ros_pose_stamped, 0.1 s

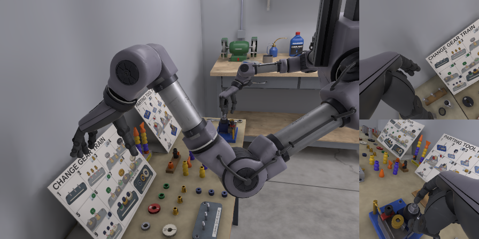R 432 -437 130, -4 33 -94, 85 50 14, 19, tips 15 22 124, 22 69 126, 5 43 75, -11 40 66, -27 38 59. L 593 425 436, 0 0 -100, -100 0 0, 96, tips 15 12 123, 26 -105 124, 5 -106 125, -16 -106 122, -40 -102 103. Base. Camera 272 868 759, 28 -85 -45, -96 -28 -8
right_pose: {position: {x: 0.4324, y: -0.4368, z: 0.1300}, orientation: {x: -0.479, y: -0.861, z: -0.136, w: 0.098}}
right_gripper: {position: 0.0191}
right_thumb: {thumb_x: 0.0148, thumb_y: 0.0222, thumb_z: 0.1244}
right_index: {index_x: 0.0224, index_y: 0.0690, index_z: 0.1258}
right_middle: {middle_x: 0.0050, middle_y: 0.0435, middle_z: 0.0747}
right_ring: {ring_x: -0.0113, ring_y: 0.0399, ring_z: 0.0658}
right_little: {little_x: -0.0270, little_y: 0.0376, little_z: 0.0595}
left_pose: {position: {x: 0.5926, y: 0.4246, z: 0.4365}, orientation: {x: -0.707, y: 0.707, z: 0.000, w: 0.000}}
left_gripper: {position: 0.0960}
left_thumb: {thumb_x: 0.0150, thumb_y: 0.0120, thumb_z: 0.1231}
left_index: {index_x: 0.0259, index_y: -0.1054, index_z: 0.1244}
left_middle: {middle_x: 0.0050, middle_y: -0.1062, middle_z: 0.1253}
left_ring: {ring_x: -0.0161, ring_y: -0.1064, ring_z: 0.1217}
left_little: {little_x: -0.0397, little_y: -0.1020, little_z: 0.1032}
base: {forward: 0.0000, left: 0.0000, turn_left: 0.000}

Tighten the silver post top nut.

right_pose: {position: {x: 0.4433, y: -0.4301, z: 0.1310}, orientation: {x: -0.561, y: -0.791, z: -0.143, w: 0.198}}
right_gripper: {position: 0.0120}
right_thumb: {thumb_x: 0.0158, thumb_y: 0.0291, thumb_z: 0.1234}
right_index: {index_x: 0.0224, index_y: 0.0630, index_z: 0.1248}
right_middle: {middle_x: 0.0050, middle_y: 0.0435, middle_z: 0.0727}
right_ring: {ring_x: -0.0115, ring_y: 0.0406, ring_z: 0.0655}
right_little: {little_x: -0.0273, little_y: 0.0377, little_z: 0.0593}
left_pose: {position: {x: 0.5926, y: 0.4246, z: 0.4366}, orientation: {x: -0.707, y: 0.707, z: 0.000, w: 0.000}}
base: {forward: 0.0001, left: 0.0000, turn_left: 0.000}
